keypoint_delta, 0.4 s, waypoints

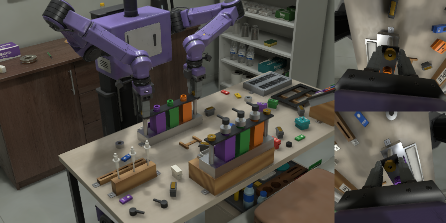R -128 779 1464, 0 100 0, -40 0 92, 39. L 83 780 1623, 0 100 0, 55 0 -83, 39. Base. Camera 926, -2 47 88, 100 5 0

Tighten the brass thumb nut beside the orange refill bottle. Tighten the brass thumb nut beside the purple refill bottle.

R500500500533500540466500459 L500500499526500548473500454 B500500500
